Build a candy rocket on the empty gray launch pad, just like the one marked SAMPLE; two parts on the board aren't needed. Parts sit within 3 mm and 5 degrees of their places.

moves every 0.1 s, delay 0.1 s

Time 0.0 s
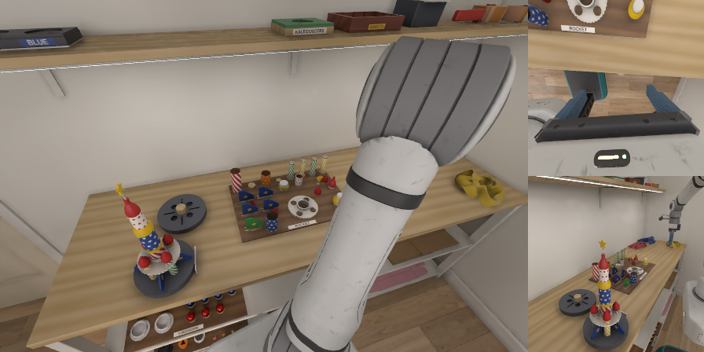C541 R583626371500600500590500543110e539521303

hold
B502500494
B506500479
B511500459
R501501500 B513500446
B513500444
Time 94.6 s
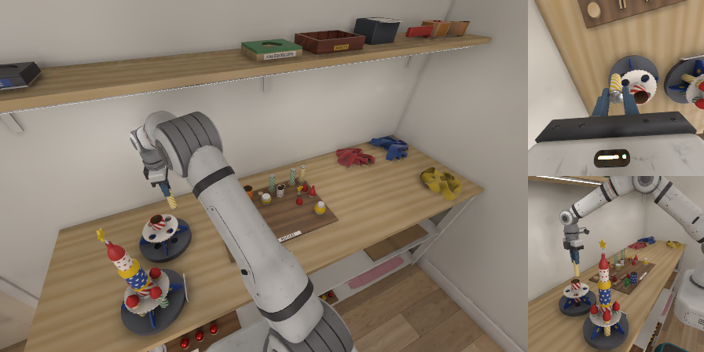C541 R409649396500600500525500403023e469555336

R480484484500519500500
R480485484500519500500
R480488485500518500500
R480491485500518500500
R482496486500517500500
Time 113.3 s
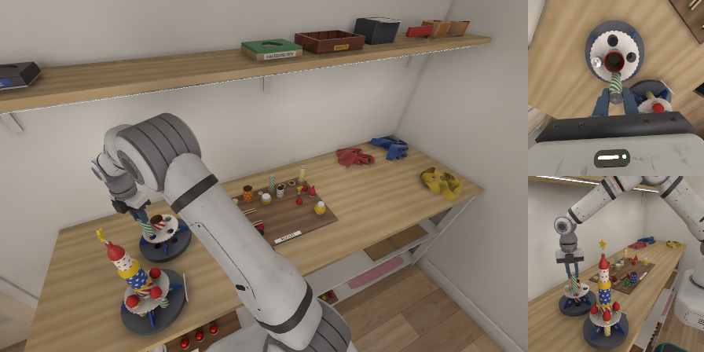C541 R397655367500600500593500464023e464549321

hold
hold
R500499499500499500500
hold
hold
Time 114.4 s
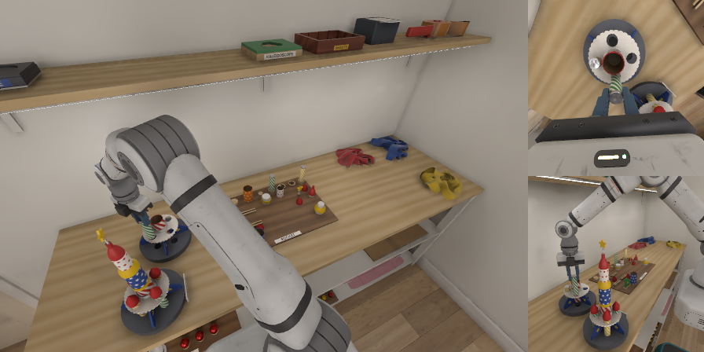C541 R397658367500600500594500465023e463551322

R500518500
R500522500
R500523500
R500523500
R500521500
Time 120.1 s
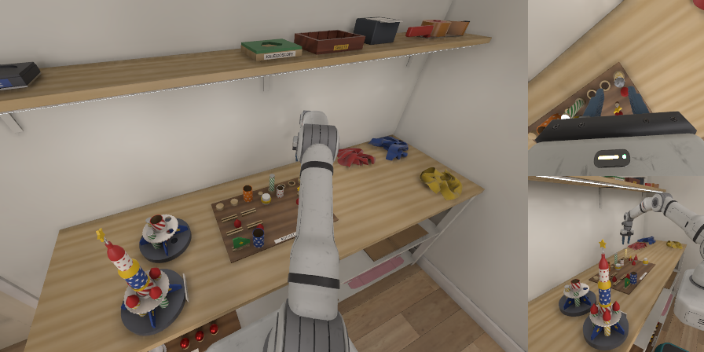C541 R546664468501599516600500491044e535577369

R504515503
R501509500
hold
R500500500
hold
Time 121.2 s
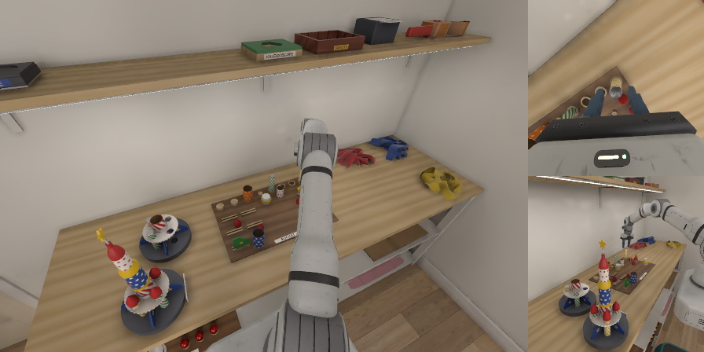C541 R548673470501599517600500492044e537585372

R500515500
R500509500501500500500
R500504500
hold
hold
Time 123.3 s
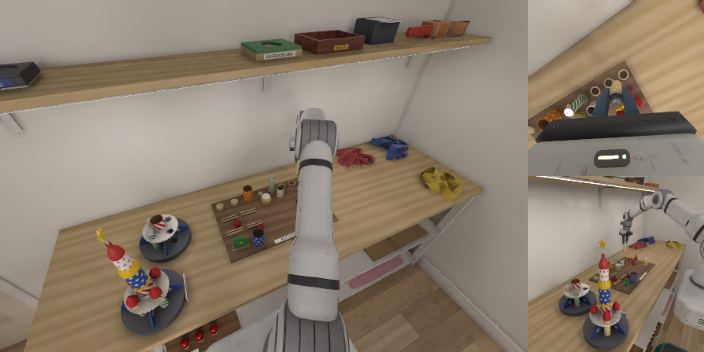C541 R540660464500598518600500500023e533573368

R459478472499489500500
R458481472500488500500
R457484471500488500500
R456488471499488500500
R455491471499488501500
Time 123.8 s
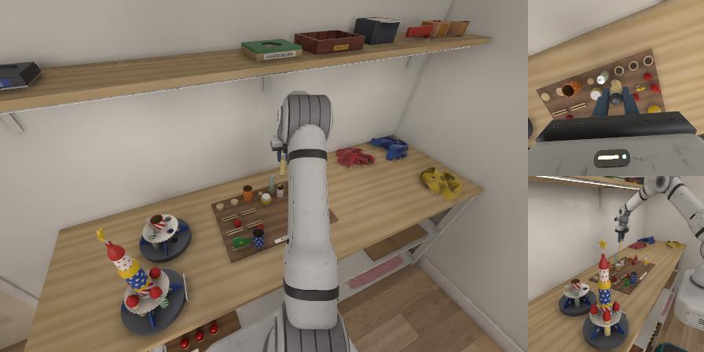C541 R518650449497598518598499520023e523553356

R455493470500488501500
R456494470500488500500
R455496470500488500500
R455498471500488500500
R455499470499488500500
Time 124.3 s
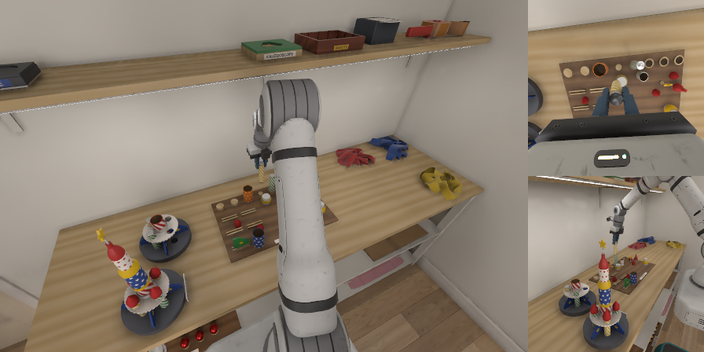C541 R494647432493598517591500542023e514543345

R455498470499488500500
R455499470500488501500
R455499470500488501500
R455499469500488500500
R455499469500488500500
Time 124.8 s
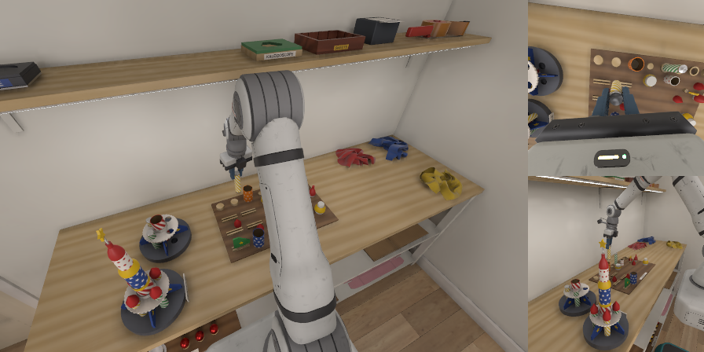C541 R470646416489598515579500561023e504537336

R455498470500488500500
R456498471499488501500
R456499470499488501500
R455499470500488500500
R455499470500488500500
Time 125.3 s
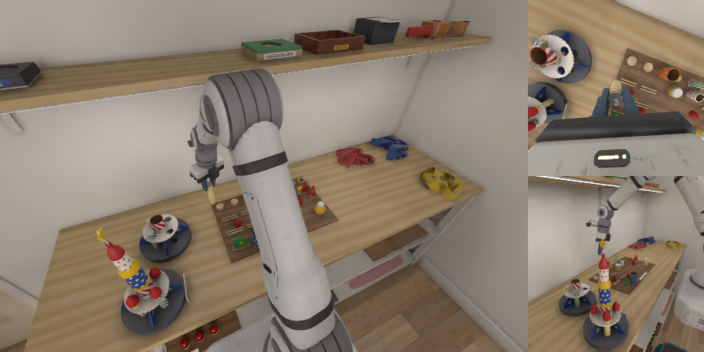C541 R446646399486598511564500577023e495535328

R455499470500488500500
R456499470500488501500
R456498470500488501500
R457499471500489500500
R462504475500490500500
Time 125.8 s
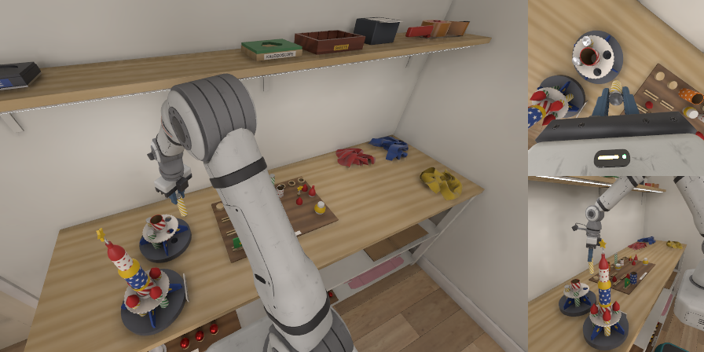C541 R423645382484598509545499589023e486535322

R469510480499492500500
R481517486499494501500
R490522492
R496519497
R499513499
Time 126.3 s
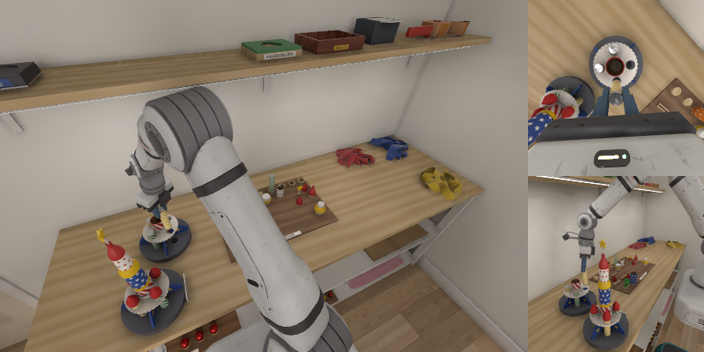C541 R411653374483598506535500594023e477539321

hold
R500501500
hold
hold
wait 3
R501502501
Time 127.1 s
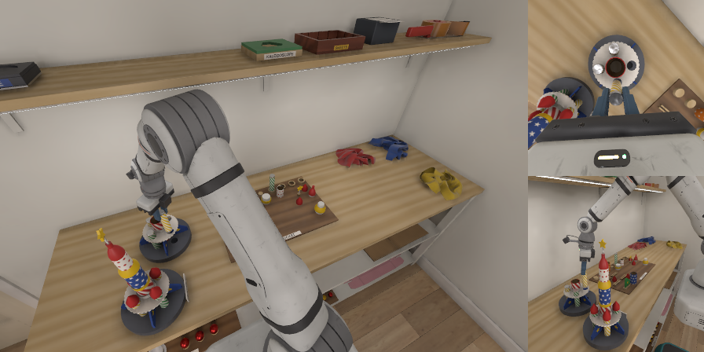C541 R411656374483598506535500594023e476541322

R501505502500499500500
R500507502
R500508501
R500512500
R500517499
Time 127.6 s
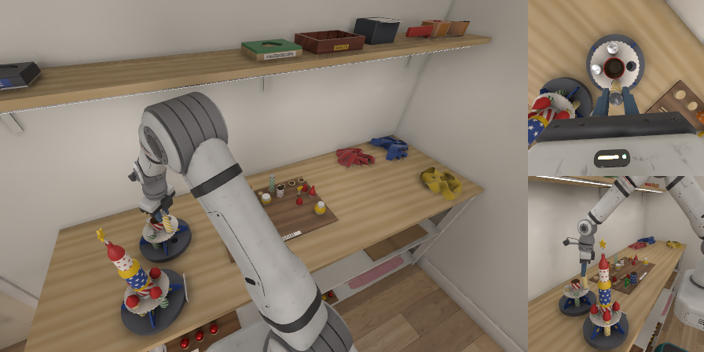C541 R411659375483598506535500594023e475542323

R500521500
R500524500
R500523500
R500522499
R500516500
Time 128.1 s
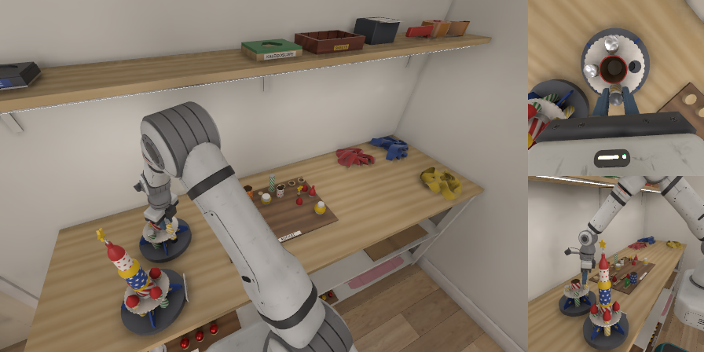C541 R411671375483598506535500594023e471547327

R500512500
R500510500
R500510500
R500506500
hold
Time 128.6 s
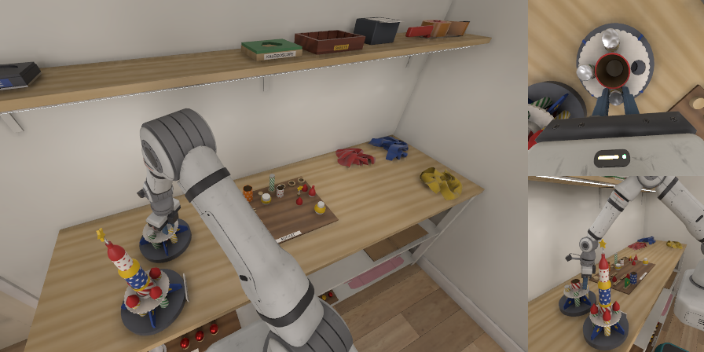C541 R411678375483598506535500594023e468551329

hold
R500500500500500499515
hold
hold
hold
hold
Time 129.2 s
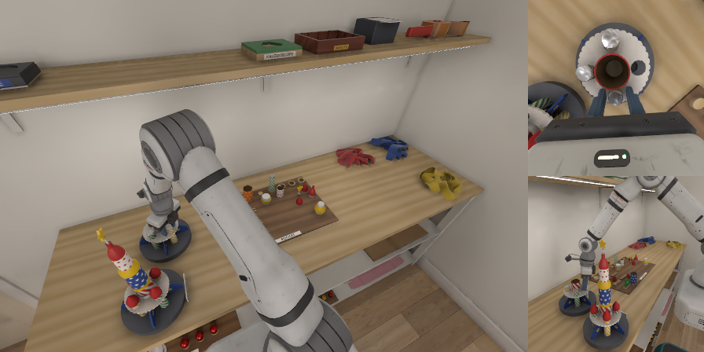C541 R411678375484598506535500594038e468551329

hold
R501495500
R501487500
R501478500
R502473501
R508474506
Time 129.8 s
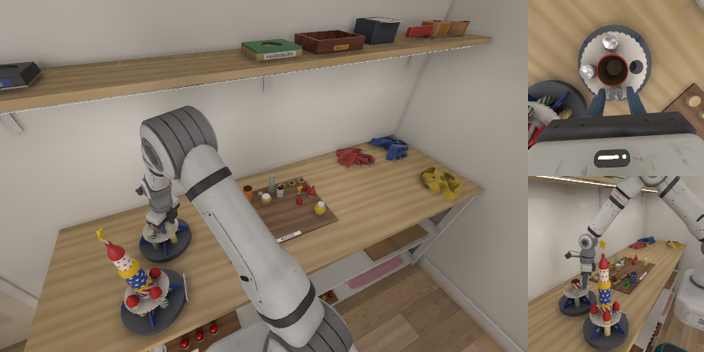C541 R411673375484598506535500594038e470549328

R518480513
R528487521499499499506
R537493528499499498500
R542497531499499498500
R543499532500499498500
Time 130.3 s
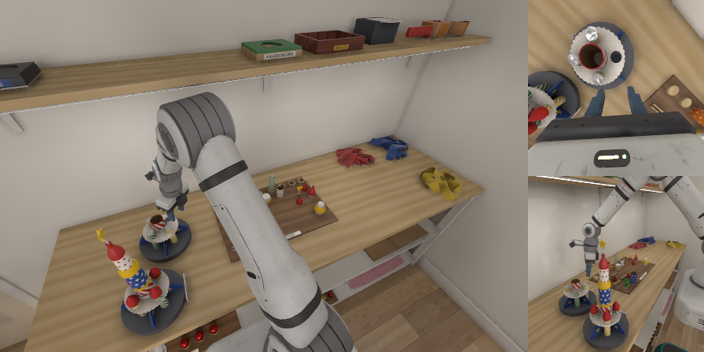C541 R422663384485599505534500594044e478544329

R543499532500499497500
R543499532499498497500
R544499532
R544499532500499498500
R543499532500499497500
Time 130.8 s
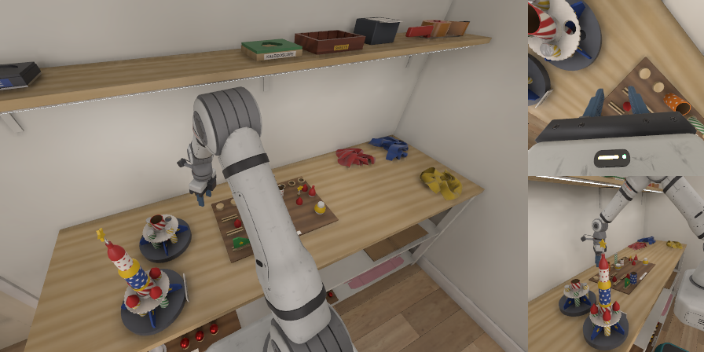C541 R445663401488599504531500595044e489545338

R542499532499499497500
R543499532499499497500
R544499532500499498500
R543499532500499498500
R543499532499499498500
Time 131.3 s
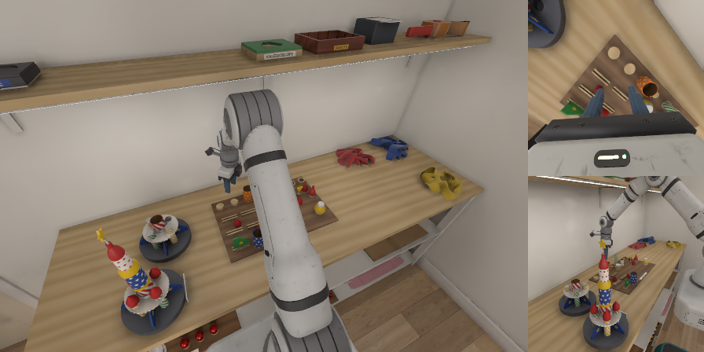C541 R468662419493600502529500596044e499549348

R543499532499499497500
R543499532500499497500
R543499532500499498500
R543499532500498498500
R542500531500498498500
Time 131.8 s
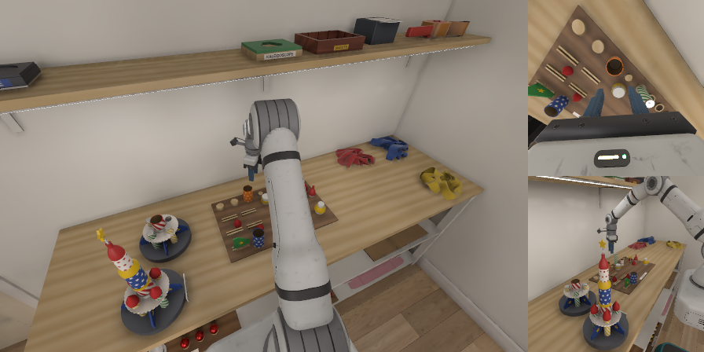C541 R490662437496600501527500596044e509557357

R538502528500499498500
R530508522500500498500
R520515515500500498500
R511518508
R505514503
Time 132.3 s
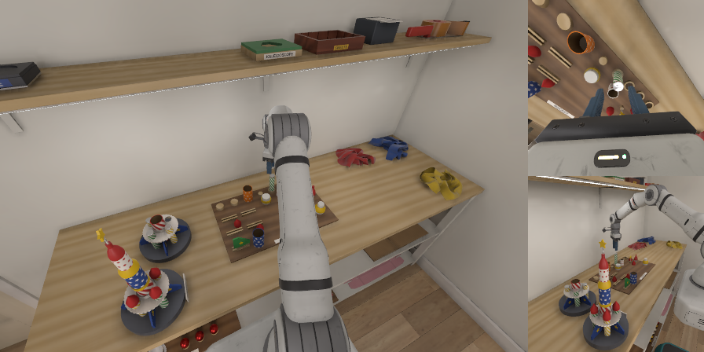C541 R508665451500600500525500597044e516569366

R501508500
hold
R499501500
hold
hold
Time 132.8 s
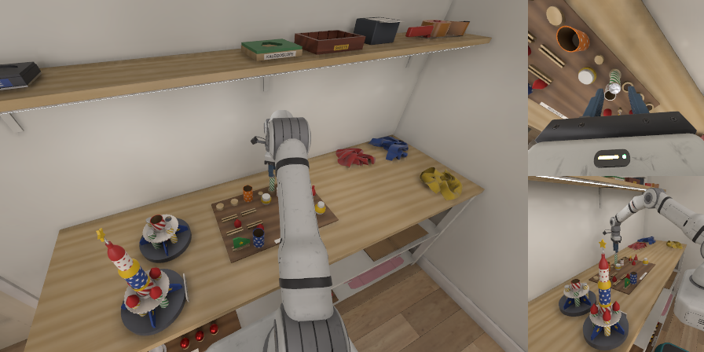C541 R509670452500600500525500597044e517572367

hold
R500506499
R500513498
R500518498
R500518499
R500515499
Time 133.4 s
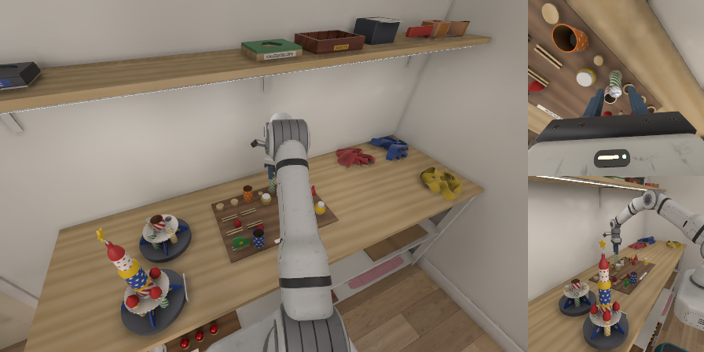C541 R509674451500600500525500597044e517573368

R500509500
R500504500
hold
hold
R500499500499500500474
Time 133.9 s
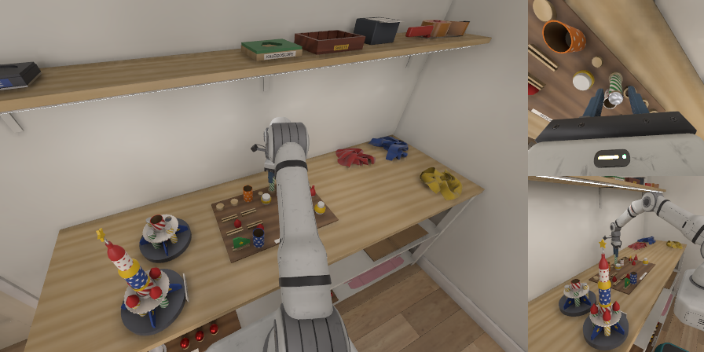C541 R509679451500600500525500597044e517576369

hold
hold
hold
hold
hold
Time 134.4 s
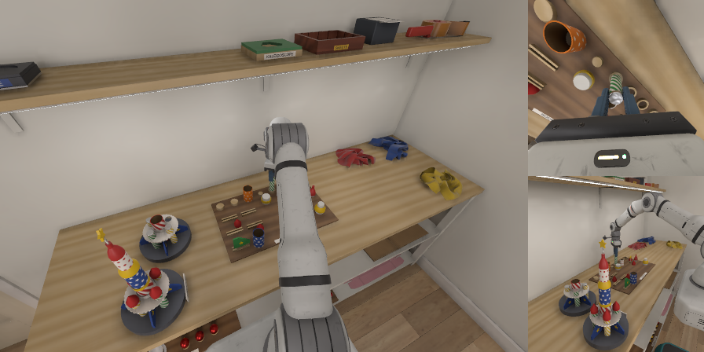C541 R509679451500600499525500597024e517576370

hold
hold
R500492500
R500483500
R498474498500499500500
R494469496500497500500
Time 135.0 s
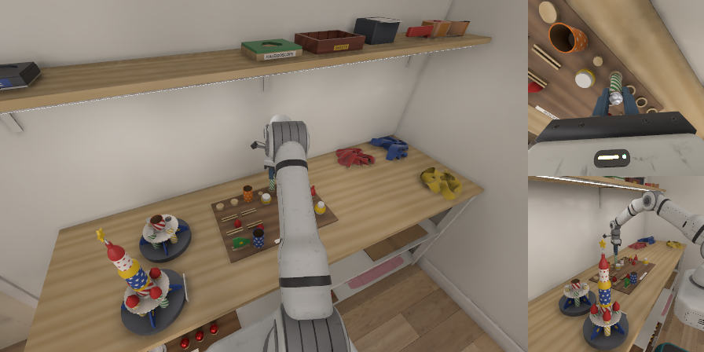C541 R509674451500600500525500597023e517575369

R484467490500493500500
R473469484500489500500
R463475478500485500500
R457482476500483500500
R455487474500482500500
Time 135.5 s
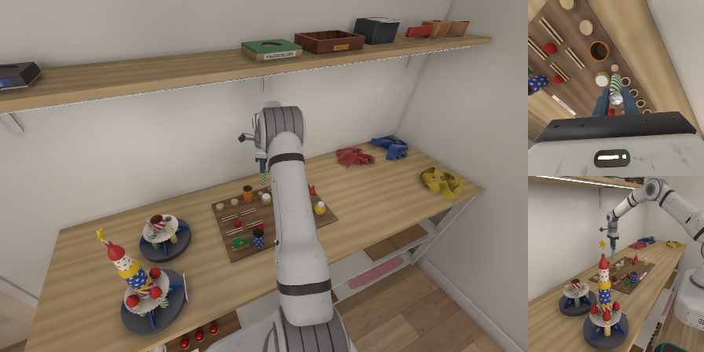C541 R496659443500600500507500600023e512562361

R454489474500482500500
R454490473500482500500
R454492473499481500500
R454493473499481500500
R454493474500482501500
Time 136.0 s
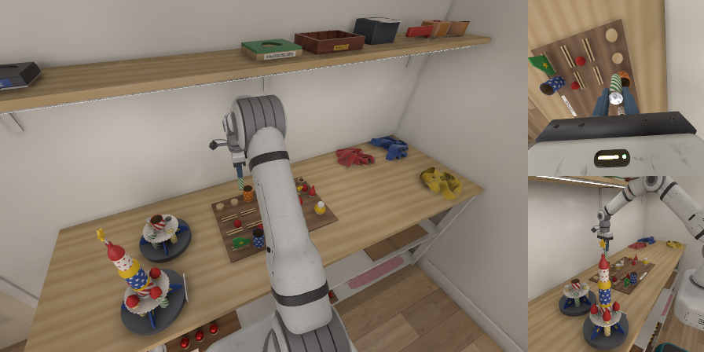C541 R472654428501600500472500596023e500553352

R454493474500482501500
R454493474500482500500
R454494473500482500500
R454494474500481500500
R455493474500481500500
